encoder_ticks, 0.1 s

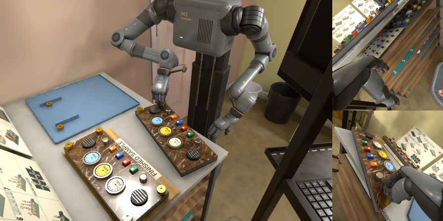R joints 35 49 -84 137 0 -83 84, 369 -17 927, 1 0 -100, 97 25 1, 0, tips 20 50 118, 25 59 125, 6 43 120, -14 43 55. L joints -52 17 -9 132 32 -47 -37, 252 251 782, 0 0 -100, -87 50 0, 80, tips 17 2 123, 28 -94 124, 6 -95 125, -17 -96 121. Torso joints 736. Base. Camera 1061 502 1533, -65 -46 -60, -59 81 1
2442,2602,1097,3607,2052,1102,2999,0,20,50,118,25,59,125,6,43,120,-14,43,55,1453,2245,1946,3550,2414,1517,1629,80,17,2,123,28,-94,124,6,-95,125,-17,-96,121,736,0,0,2048

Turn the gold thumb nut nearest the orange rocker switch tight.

2441,2603,1095,3609,2051,1102,2998,0,17,39,121,25,54,125,6,51,123,-14,44,54,1453,2245,1946,3550,2414,1517,1629,80,16,1,123,28,-94,124,6,-95,125,-16,-95,121,736,0,0,2048
